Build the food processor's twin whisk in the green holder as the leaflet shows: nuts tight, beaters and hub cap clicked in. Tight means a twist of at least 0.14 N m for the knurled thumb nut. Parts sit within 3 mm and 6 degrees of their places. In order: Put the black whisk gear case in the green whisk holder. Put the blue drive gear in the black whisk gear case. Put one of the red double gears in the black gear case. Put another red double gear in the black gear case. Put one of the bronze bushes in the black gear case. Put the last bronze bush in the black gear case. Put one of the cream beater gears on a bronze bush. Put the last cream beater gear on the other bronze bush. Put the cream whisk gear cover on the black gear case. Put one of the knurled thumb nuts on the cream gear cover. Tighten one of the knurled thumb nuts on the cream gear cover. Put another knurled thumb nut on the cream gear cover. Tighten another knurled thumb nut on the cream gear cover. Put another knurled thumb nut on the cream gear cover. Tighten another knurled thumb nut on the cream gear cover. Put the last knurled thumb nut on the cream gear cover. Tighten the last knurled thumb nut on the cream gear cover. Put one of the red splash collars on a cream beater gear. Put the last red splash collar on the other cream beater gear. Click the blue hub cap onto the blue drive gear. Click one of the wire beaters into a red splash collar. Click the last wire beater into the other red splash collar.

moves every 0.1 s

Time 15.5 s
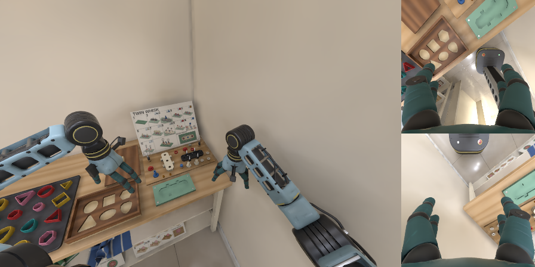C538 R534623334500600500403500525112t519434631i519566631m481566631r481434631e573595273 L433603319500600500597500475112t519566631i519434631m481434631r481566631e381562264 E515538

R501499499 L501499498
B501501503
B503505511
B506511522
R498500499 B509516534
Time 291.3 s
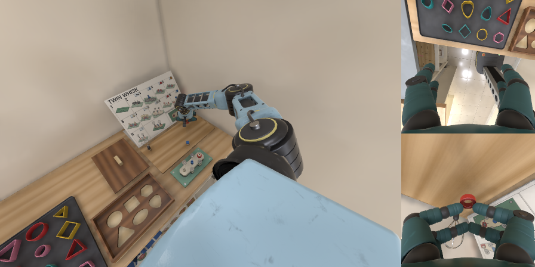C551 R482655410499591541400500498012t519486608i519514609m481506608r481494608e538572349 L396599195500600500556500583112t519566631i519434631m481434631r481566631e430558128 E444551

R494470466499466500500t500504497i500493495m500493495r500507495
R493475458499461500500t500505497i500492495m500492495r500508495
R494482451499458500500t500505496i500491494m500492494r500509494
R495490446499457500500
R496496444499457500500t500506497m500491494
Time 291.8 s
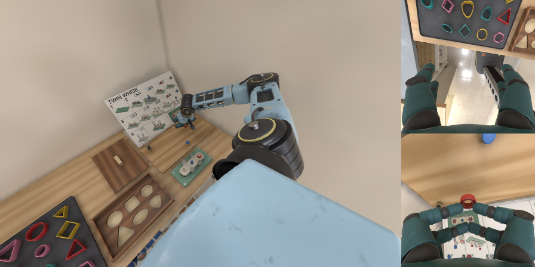C551 R478646391477591534418501443012t519486608i519514609m481506608r481495608e554563348 L396599195500600500556500583112t519566631i519434631m481434631r481566631e430558128 E444551

R496498443499457500500t500506497
R497500441499457500500
R498500441499456500500
R499500440499456500500
R500500440499457500500
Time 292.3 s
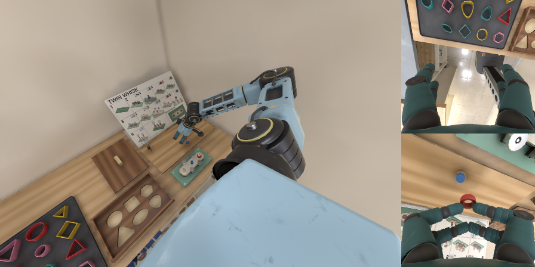C551 R477646366462591514469501405012t519486609i519514609m481505609r481495609e562557346 L396599195500600500556500583112t519566631i519434631m481434631r481566631e430558128 E444551

R501500440499457500500
R502500440499457500500
R502500440499456500500
R503500440499456500500
R504500440499456500500
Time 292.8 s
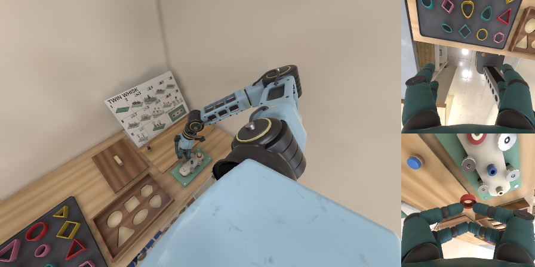C551 R478646340462592488532501405012t519486609i519514609m481505609r481495609e564556345 L396599195500600500556500583112t519566631i519434631m481434631r481566631e430558128 E444551

R505501442499457500500
R505506450499461500500
R505512460499467500500
R504518474499478500500
R502519487500488500500e488510504
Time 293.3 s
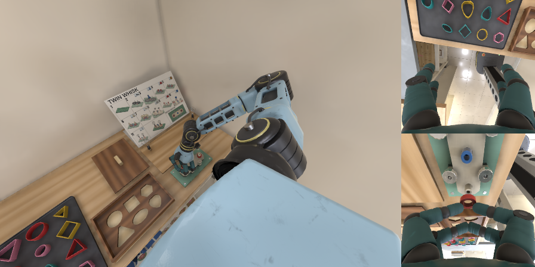C551 R480651321472591471573500432012t519486609i519514609m481505609r481495609e561561346 L396599195500600500556500583112t519566631i519434631m481434631r481566631e430558129 E444551

R502514495t500505497i500492494m500493494r500508494
R501507499t500503499i500495497m500495497r500505497
Rt500502499i500496497m500496497r500504497
hold
hold
